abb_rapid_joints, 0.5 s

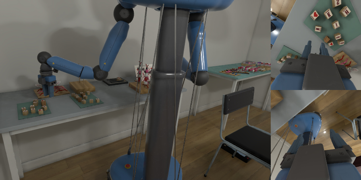R joints 0 -35 142 0 -107 0, 219 -215 93, 0 0 -100, 0 -100 0, 94. L joints 85 15 96 0 -111 60, 119 657 92, 1 0 -100, 58 81 1, 32. Torso joints 692. Base. Camera -971 382 512, 91 -23 -34, -22 -97 6
T_ROB_R: MoveAbsJ [0.2,-34.5,141.9,0.2,-107.3,-0.2], vmax, fine, tool0;
T_ROB_R: g_MoveTo 94.0;
T_ROB_L: MoveAbsJ [85.1,15.3,95.7,0.4,-110.7,59.6], vmax, fine, tool0;
T_ROB_L: g_MoveTo 32.1;
Set_torso [692.3];
Set_base [0.0,0.0,0.0];

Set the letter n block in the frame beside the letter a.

T_ROB_L: MoveAbsJ [88.1,18.4,84.7,-0.1,-103.2,57.9], vmax, fine, tool0;
